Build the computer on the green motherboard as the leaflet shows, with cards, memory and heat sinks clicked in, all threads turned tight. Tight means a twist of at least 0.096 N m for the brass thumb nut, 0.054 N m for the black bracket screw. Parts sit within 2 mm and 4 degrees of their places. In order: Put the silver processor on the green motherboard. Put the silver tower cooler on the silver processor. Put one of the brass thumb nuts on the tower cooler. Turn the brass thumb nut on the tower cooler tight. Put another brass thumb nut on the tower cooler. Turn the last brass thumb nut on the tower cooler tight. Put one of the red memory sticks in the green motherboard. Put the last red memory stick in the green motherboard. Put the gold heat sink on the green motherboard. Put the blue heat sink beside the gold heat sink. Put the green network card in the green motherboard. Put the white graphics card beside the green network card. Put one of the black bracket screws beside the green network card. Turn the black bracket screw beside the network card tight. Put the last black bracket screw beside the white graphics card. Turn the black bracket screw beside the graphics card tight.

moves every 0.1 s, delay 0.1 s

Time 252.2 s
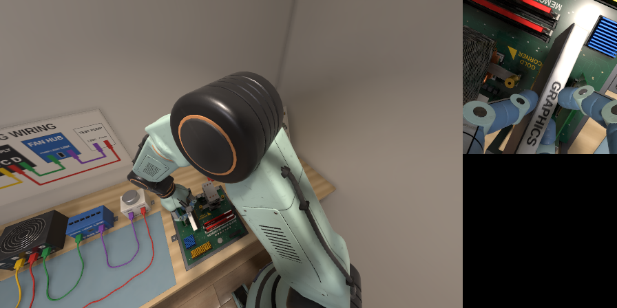C545 R456645321525597504410525464023t500490648i518516648m482518649e498527288

R502493498490499498500
R503494498488499498500
R503496499487499499500
R503499500488499498500
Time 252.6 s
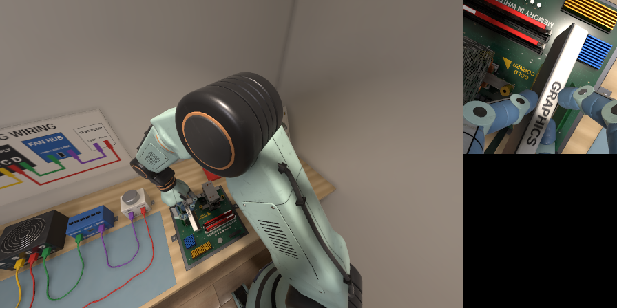C545 R458642319527595488411520458023t500490648i518516648m482518649e499528291

R501503502489499498500
R500507503488499497500
R499509504488499497500
R499510505489499497500
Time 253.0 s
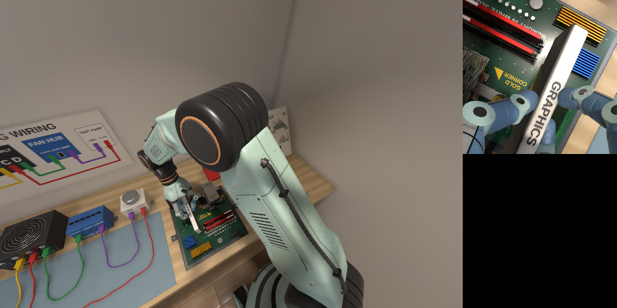C545 R458644320531591472413515454023t500490648i518516648m482517649e496533297

R499508504492500498500
R499505502495500499500
R500502500
hold
